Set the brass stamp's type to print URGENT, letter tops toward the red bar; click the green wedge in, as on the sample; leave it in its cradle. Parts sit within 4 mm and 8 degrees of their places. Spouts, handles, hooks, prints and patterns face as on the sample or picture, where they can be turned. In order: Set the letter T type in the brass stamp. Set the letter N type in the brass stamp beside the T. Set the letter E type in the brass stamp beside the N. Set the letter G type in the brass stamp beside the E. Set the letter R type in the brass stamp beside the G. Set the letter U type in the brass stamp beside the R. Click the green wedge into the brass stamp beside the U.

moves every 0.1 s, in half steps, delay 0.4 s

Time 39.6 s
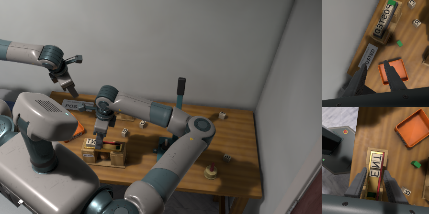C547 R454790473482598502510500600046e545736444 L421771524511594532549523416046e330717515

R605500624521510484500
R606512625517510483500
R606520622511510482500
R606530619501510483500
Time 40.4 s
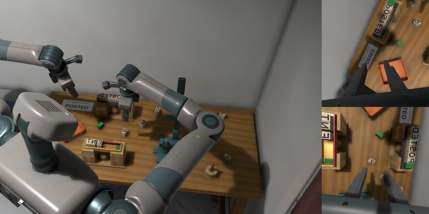C547 R483785509497598519517482597046e548728442 L421771524511594532549523416046e330717515

R570554572482506492500
R560558559483506493500
R552564550486504493500
R541562536489504494500
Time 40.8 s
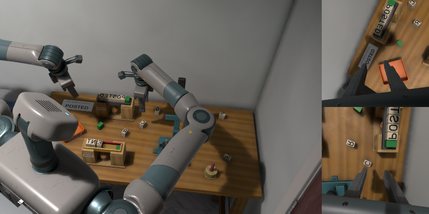C547 R501794529506599508521490597046e538729448 L421771524511594532549523416046e330717515

R528554520
R514538507
R506520500
hold
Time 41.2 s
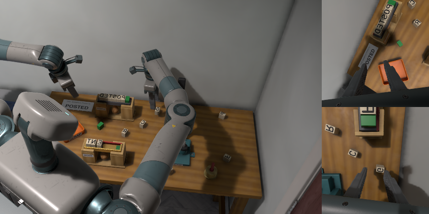C547 R510803538508600499524499597046e521733456 L421771524511594532549523416046e330717515

hold
hold
hold
hold
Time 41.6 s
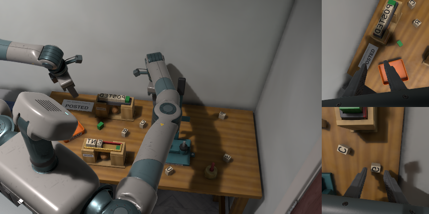C547 R513809540510599497524500597046e517735457 L421771524511594532549523416046e331717515

hold
hold
hold
hold
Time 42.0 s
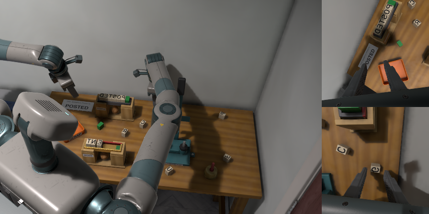C547 R512809540510599498524500597046e517735457 L421771524511594532549523416046e330717515

R501514492500498500495
R501528492
R503538492500498500495
R503532495
R503520495500500500495
hold
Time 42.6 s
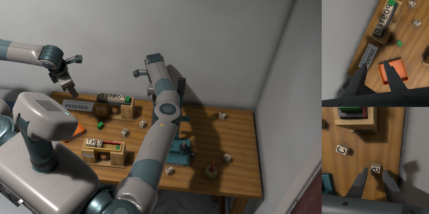C547 R512812540510599497523500597036e517737457 L421771524511594532549523416046e330717515

R500502494501500502495
hold
R500498494500500500495
R500498497500500500500
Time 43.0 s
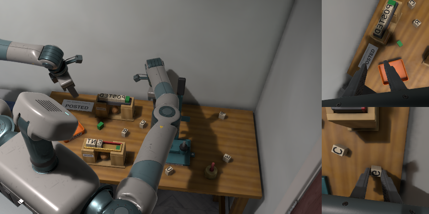C547 R513816540510599497523500597027e516739457 L421771524511594532549523416046e330717515

R500498497500500500495
R500498497500500500504
hold
R500498494
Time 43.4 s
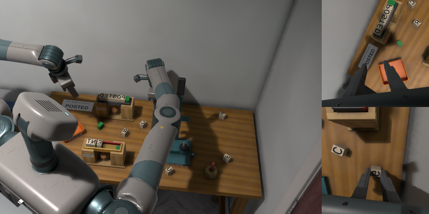C547 R513816540510599497523500597027e516739457 L421771524511594532549523416046e330717515

R500492494
R499480493
R494456487
R485430476
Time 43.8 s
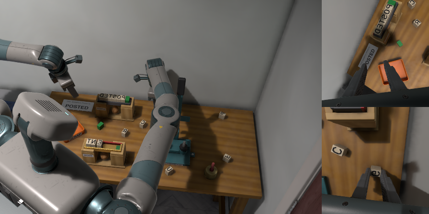C547 R513816540510599497523500597027e516739457 L421771524511594532549523416046e330717515

R472408458
R456396437
R442394418
R428400401
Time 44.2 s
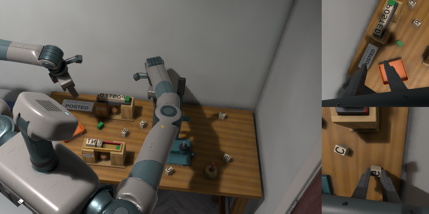C547 R512810539510599497523500597027e520736456 L421771524511594532549523416046e330717515

R417408392501500502500
R409422386508498503500e557478469
R405434384517496507500e561484463
R403448383528492510500e564498461
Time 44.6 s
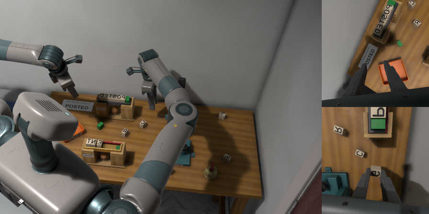C547 R501792525510599499523499597027e533727451 L421771524511594532549523416046e330717515

R402456381529488509500
R398464377522486507500
R397478372507486502500
R397490367487486498500e459476525
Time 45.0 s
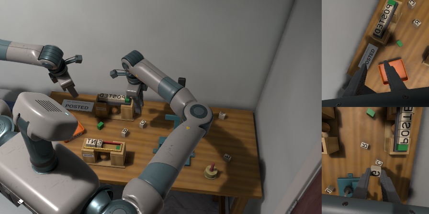C547 R488782509508599508521490597027e543723445 L421771524511594532549523416046e330717515

R404504369472488492500e436456537
R419522382468490491500e431470539
R437534406471494491500e439490534
R460538439480498496500e462516523
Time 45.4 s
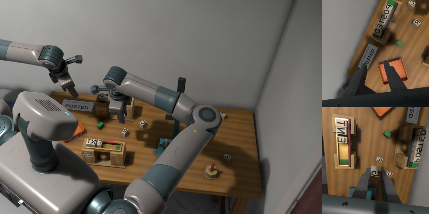C547 R469778486506599515512484598027e545721444 L421771524511594532549523416046e330716515

R481534466
R493520485494500500500
hold
hold
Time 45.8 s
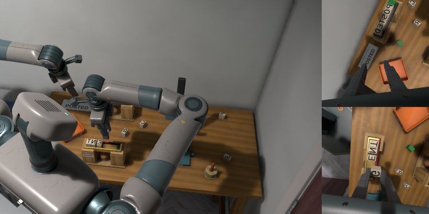C547 R459782473510599501509498600027e535718450 L421771524511594532549523416046e331717515

hold
hold
hold
hold
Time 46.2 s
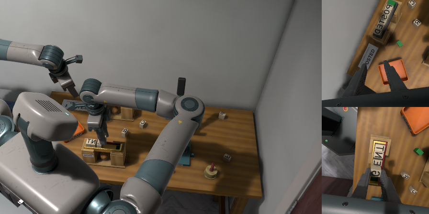C547 R459785471510599499509500600027e534720451 L421771524511594532549523416046e331717515

R502498499
hold
R502498499
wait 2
R506500498
R510500496
R511506498
R509510498
R503518497
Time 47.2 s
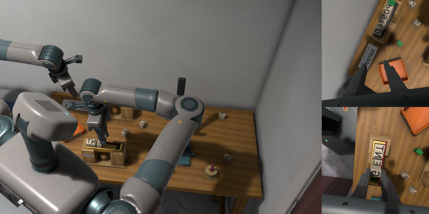C547 R459785471510599499509500600027e534720451 L421771524511594532549523416046e330717515

R500524497
R500528497
R500528497
R500522497
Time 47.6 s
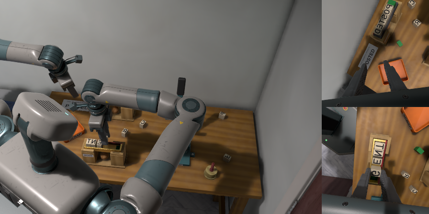C547 R460787471510599499509500600027e535721450 L421771524511594532549523416046e330717515

R497516497
R495510497
R492504497
R490502498
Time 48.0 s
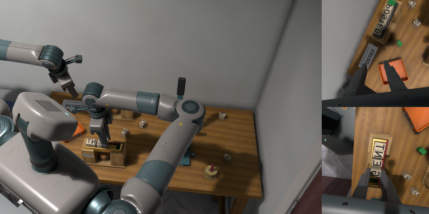C547 R460791471511599499509500600027e535724450 L421771524511594532549523416046e330717515

hold
R495502497
R497502497
hold
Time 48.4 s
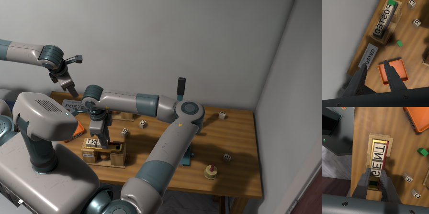C547 R459793471510599499509500600027e534725451 L421771524511594532549523416046e330717515

hold
R499500498500500500519
hold
hold
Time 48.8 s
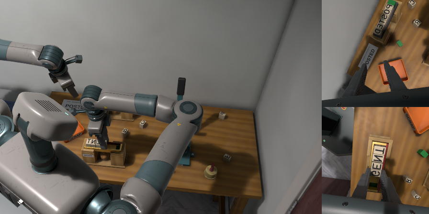C547 R458793472511599499509500600027e533725451 L421771524511594532549523416046e331717515

R500498497
R502496496
R502486496
R504472502503500500500
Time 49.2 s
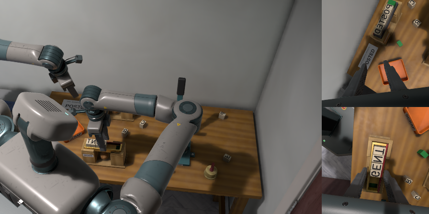C547 R458794472511599499509500600046e533725451 L421771524511594532549523416046e330717515

R513452515507502502500
R526440533512506505500
R548450561523514514500
R568474587531522523500
R578508602532528533500
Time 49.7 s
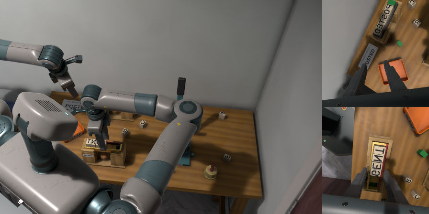C547 R459790472510599500509499600046e534723451 L421771524511594532549523416046e330717515

R576538603524530540500
R566568594510532545500
R554588583498530547500
R536596566492524539500
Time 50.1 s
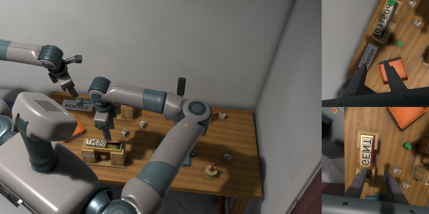C547 R466784483502599512518488598046e547723443 L421771524512594532549523416046e331717515

R521594548488516529500
R504574529492510518500
R496554514
R494528505
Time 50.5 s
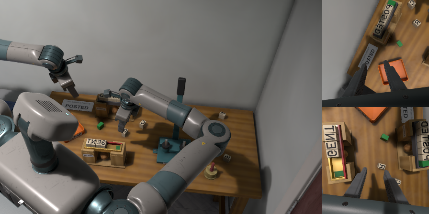C547 R477795499480596518538491592046e557740433 L421771524511594532549523416046e330717515

hold
hold
R500498497500500500500
R500498497
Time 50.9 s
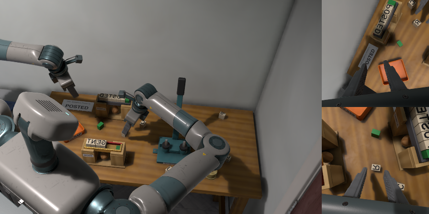C547 R479808504471595514544500590046e556749432 L421771524511594532549523416046e330717515

hold
R497506500500500500495
R493520501
R490532504500498500495
R490536504500498500495
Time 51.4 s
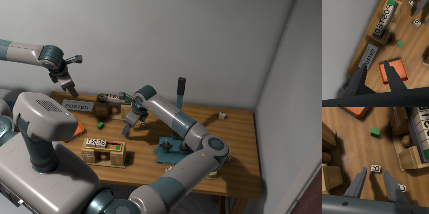C547 R478809504471595514544500590046e556749432 L421771524511594532549523416046e330717515

R491528502500500500495
R496516498500500500495
R499504498500500500495
R500500497500500500495
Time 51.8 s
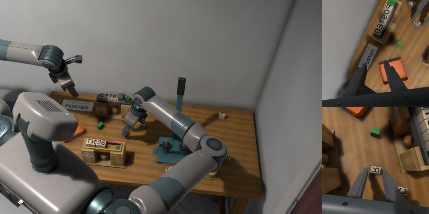C547 R477814505471595514543500590034e554752433 L421771524511594532549523416046e330717515

R500498497500500500495
R500498497500500500495
R500496497
R500488497501500502493
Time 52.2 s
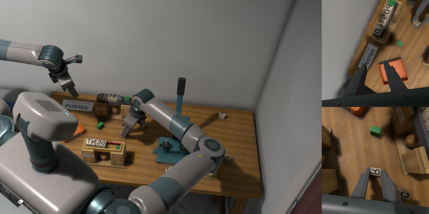C547 R476815505471595514543500590027e553753433 L421771524511594532549523416046e330717515

R499472496503500500500
R498446491503500497500
R497420484506496492500
R491394468512490484500
R486378451517482477500
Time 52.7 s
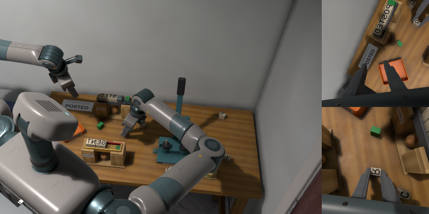C547 R476814505470594514543500590027e554752433 L421771524511594532549523416046e330717515

R477376425516474478500
R467386404507466486500
R457406384494462500500
R452430375482462510500
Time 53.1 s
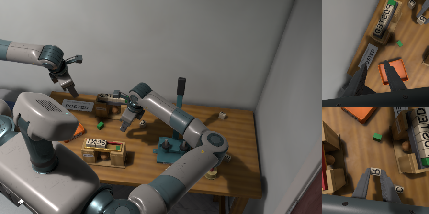C547 R475799501477595519539491592027e556742434 L421771524511594532549523416046e330717515

R453466382478468517500
R460498399479476518500
R472520431486486515500
R484528461492492509500
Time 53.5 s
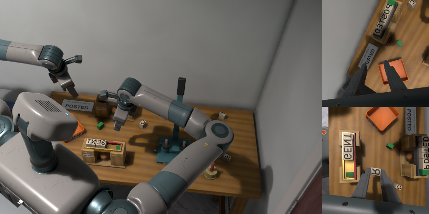C547 R469782484477596516519489597027e558731434 L421771524511594532549523416046e330717515

R493520482
hold
hold
R500500497
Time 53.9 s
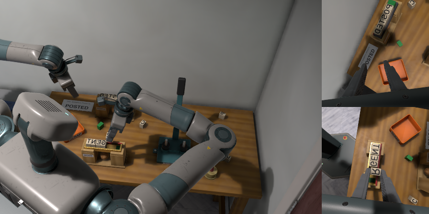C547 R463783472468595504509499600027e559735432 L421771524511594532549523416046e330717515

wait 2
R502504499
R504510499
R504518499
R503524497
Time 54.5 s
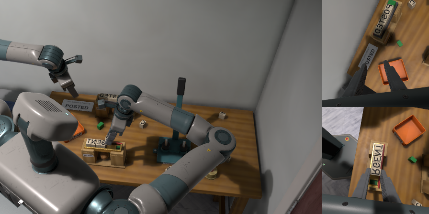C547 R463785471468595503509500600027e559737432 L421771524511594532549523416046e330717515

R500526497
R497524497
R496522498
R496518498
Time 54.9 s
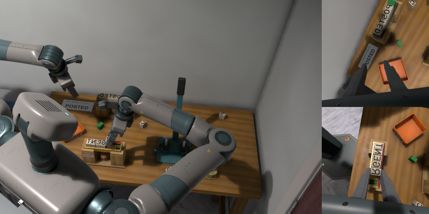C547 R463788471467595503509500600027e560739431 L421771524511594532549523416046e330717515

R499516498
R499512498
hold
R500502497
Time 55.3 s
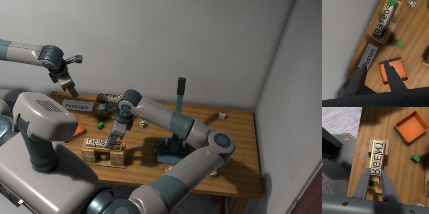C547 R463792471468595503509500600027e559742431 L421771524511594532549523416046e330717515

hold
hold
R500500497500500500519
hold
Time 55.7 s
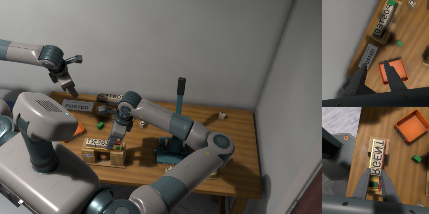C547 R463793471467595503509500600027e559743431 L421771524511594532549523416046e330717515

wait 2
R502492496
R505480496
R522468492502504496500
R549460484503508492500e530458477
R585466476508518485500e552452453
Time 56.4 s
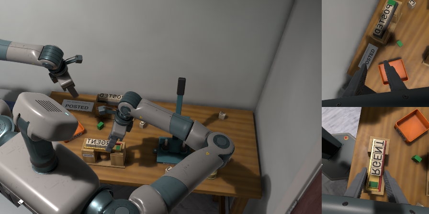C547 R463793471468595503509500600046e559743431 L421771524511594532549523416046e330717515

R618482469516532478500e566454429
R639502464519544476500
R649518461520554477500
R650528459517560486500
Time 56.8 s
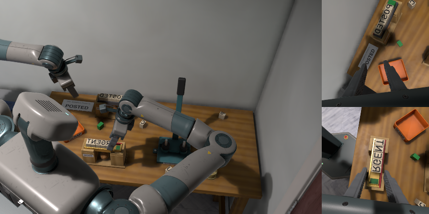C547 R467788470470595505511498599046e563737428 L421771524511594532549523416046e330717515

R649534458511562498500
R646542455505560512500
R644550455497556524500e567542312
R629560457491546529500e548540326
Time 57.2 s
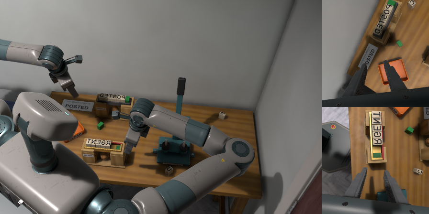C547 R493790464488597523539484591046e577734410 L421771524511594532549523416046e330717515

R606568466490536528500e528538359
R574568478489524520500e513534409
R540558491
R516540500
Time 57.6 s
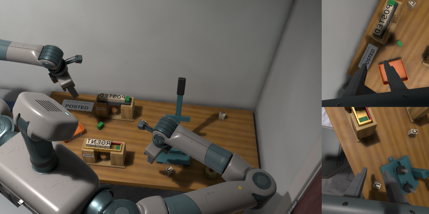C547 R514796458487595527565488575046e588741381 L421771524511594532549523416046e330717515

hold
hold
R499500498
hold
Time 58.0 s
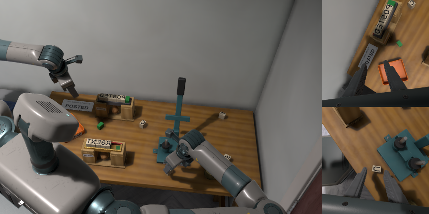C547 R526807454479595524575500566046e590746370 L421771524511594532549523416046e330717515

R499498498501500502500
hold
hold
R497514503500500500495
R495528507
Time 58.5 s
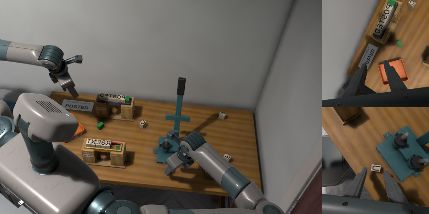C547 R527809455480595524576500566046e589746370 L421771524511594532549523416046e330717515

R492536509500500500495
R492532507
R493522504500500500495
hold
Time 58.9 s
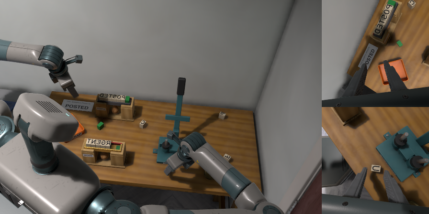C547 R526810455479595524576500566041e589748370 L421771524511594532549523416046e330717515

R499502498502500499495
hold
R500498497500500500495
hold
